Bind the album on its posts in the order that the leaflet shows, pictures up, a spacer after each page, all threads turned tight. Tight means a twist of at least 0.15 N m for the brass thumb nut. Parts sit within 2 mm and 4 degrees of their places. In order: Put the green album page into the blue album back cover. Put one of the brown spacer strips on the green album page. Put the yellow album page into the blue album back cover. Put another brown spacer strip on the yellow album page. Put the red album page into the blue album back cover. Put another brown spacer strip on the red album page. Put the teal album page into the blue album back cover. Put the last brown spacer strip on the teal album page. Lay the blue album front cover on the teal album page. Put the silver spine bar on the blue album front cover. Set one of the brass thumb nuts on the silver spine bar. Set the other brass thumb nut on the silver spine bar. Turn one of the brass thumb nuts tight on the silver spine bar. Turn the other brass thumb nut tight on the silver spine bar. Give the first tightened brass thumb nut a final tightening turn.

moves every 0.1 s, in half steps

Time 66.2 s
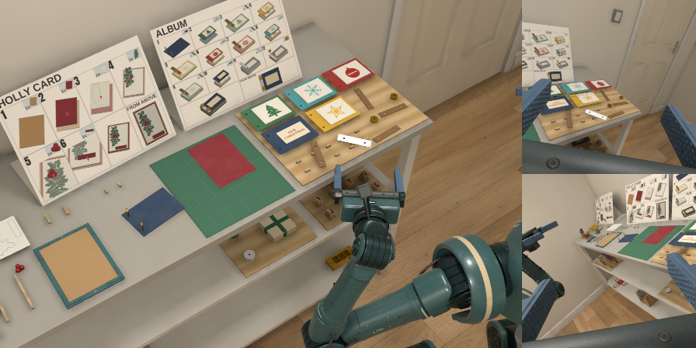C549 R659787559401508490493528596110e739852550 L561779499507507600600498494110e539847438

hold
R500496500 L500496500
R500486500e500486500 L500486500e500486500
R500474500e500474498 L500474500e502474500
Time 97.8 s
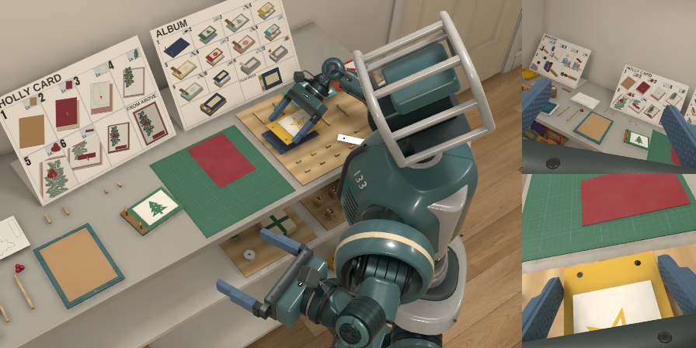C549 R518854599437560450438501579094e616834586 L497741418418507557557498582110e538810368

R420498440e450516506
R420498440500498500500e446516505
R418500440500496500500e440516504
R418500440e436516500
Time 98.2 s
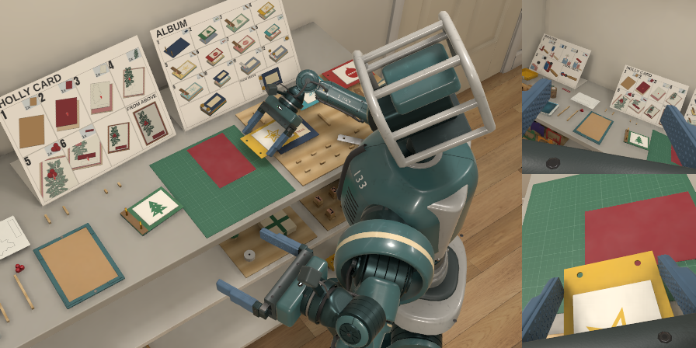C549 R500854586439560449436500577094e604838588 L497741418418507557557498582110e538809368

R418500440500498502500
R418498440500498502500
R418498440500496500500
R418500440
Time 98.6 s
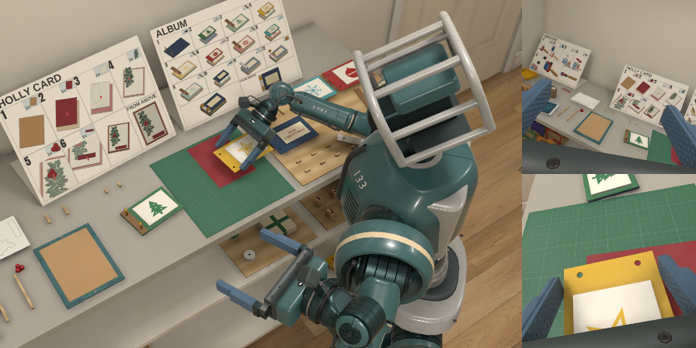C549 R482854573440560448435500576094e588840587 L497741418418507557557498582110e538810368

R418500440500498500500e420510476
R418500440500498500500e419508470
R418500440500498500500e419500470
R418500440500496500500e419496470
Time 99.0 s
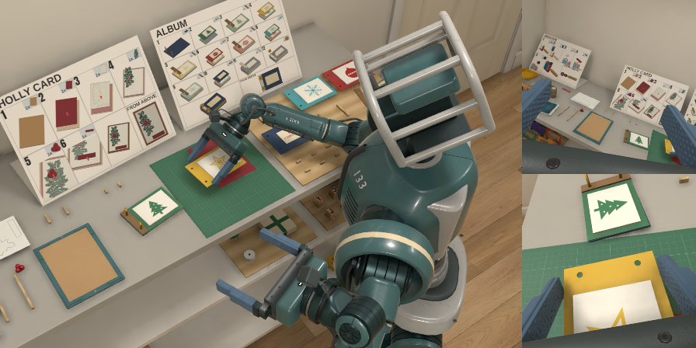C549 R464853560441560446433500574094e571841581 L497741418418507557557498582110e538809368

R418500440e419492466
R418500440500498500500
R418500442500498500500
R418500442500498500500
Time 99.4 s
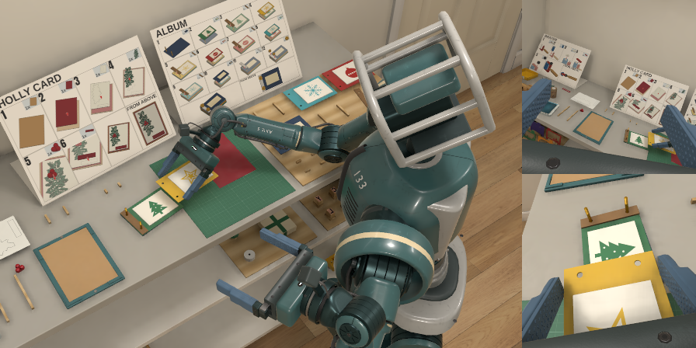C549 R448853548442560445431501573094e553838574 L497741418418507557557498582110e538809368

R422500444500498502500
R429500449
R447500463500498500500
R465500476
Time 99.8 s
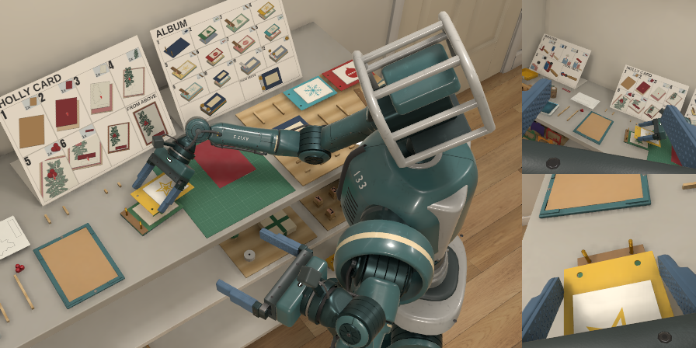C549 R433853537443560444430500571094e539832567 L497741418418507557557498582110e538809368

R484502488
hold
hold
R491502491
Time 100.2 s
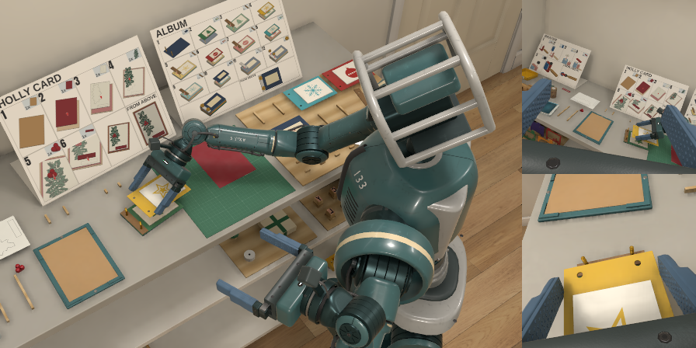C549 R431853536443560444430500571094e537831566 L497741418418507557557498582110e538810368

R481506480
R477508475502500500500
R479512479
R486512486
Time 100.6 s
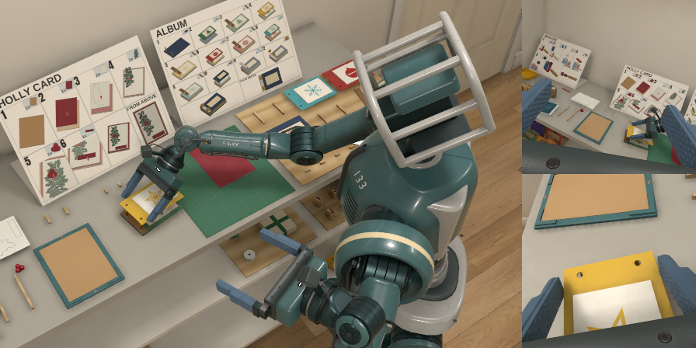C549 R427855531443560444430500571094e533828563 L497741418418507557557498582110e538810368

R495514495
R500514498e499502490
R500512498e499502490
R500508500
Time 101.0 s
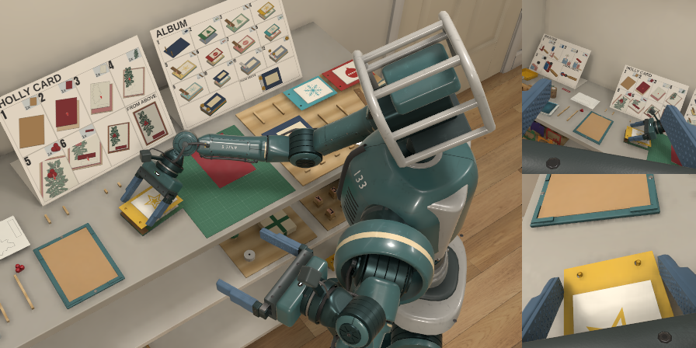C549 R426858530443560444430500571094e533828561 L497741418418507557557498582110e538810368

hold
hold
hold
R500512500
R500524500
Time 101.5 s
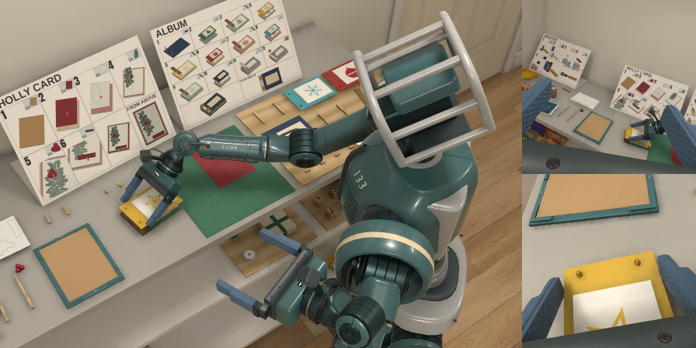C549 R426858530443560444430500571094e533828561 L497741418418507557557498582110e538810368

R500526500
R500524500
R502514500
R500506500500500500510
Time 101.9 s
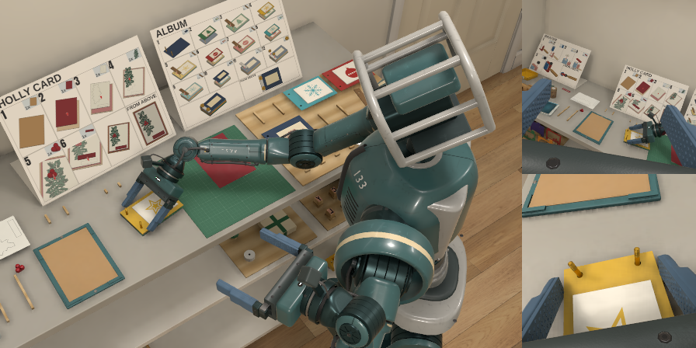C549 R426863530443560444430500571094e533828560 L497741418418507557557498582110e538810368

R500504500
hold
hold
R500496500
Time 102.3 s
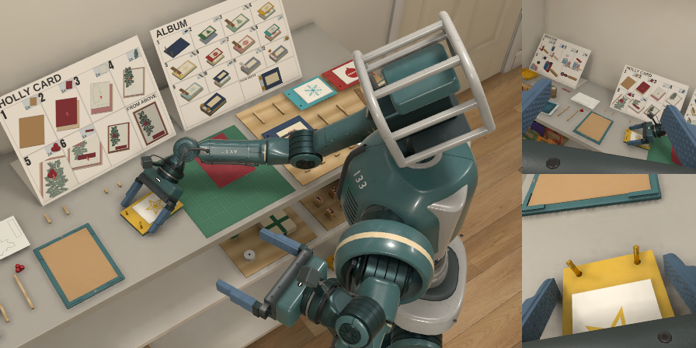C549 R426864530443560444430500571104e533828560 L497741418418507557557498582110e538810368

R502482502
R507464505
R520446516
R536440528500502500500
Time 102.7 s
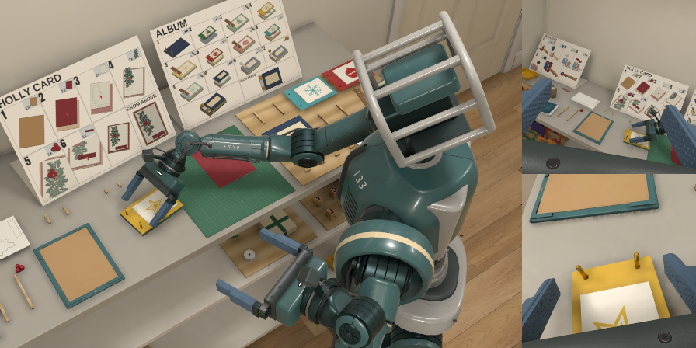C549 R428856532443560444430500571104e535829563 L497741418418507557557498582110e538810368

R558460545500504500500e551534534
R576488557500504500500
R585502562498506498500
R587502561498506498500
